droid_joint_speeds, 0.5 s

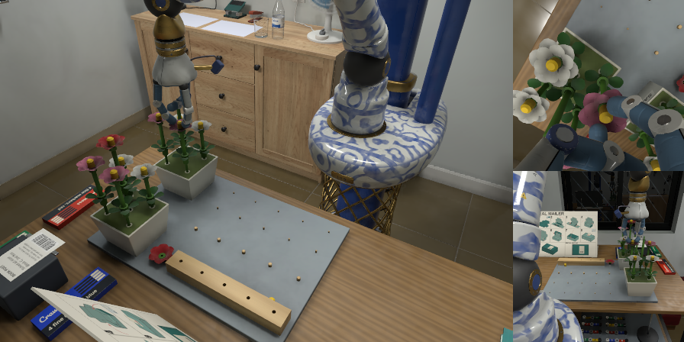R joints 3 30 -48 93 23 68 -62, 434 -287 1020, -1 -1 -100, 99 12 -1, 27, tips 0 28 102, 16 8 149, -16 9 149. Torso joints 523. Base. Camera 968 263 1426, -67 -44 -60, -54 84 -1

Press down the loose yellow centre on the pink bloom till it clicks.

[0.00, 0.00, 0.00, 0.00, 0.00, 0.00, 0.00, 0.75, 0.000, 0.000, 0.000, 0.008, 0.004, 0.000, -0.011, 0.003, 0.001, 0.000, 0.000, 0.000, 0.000]
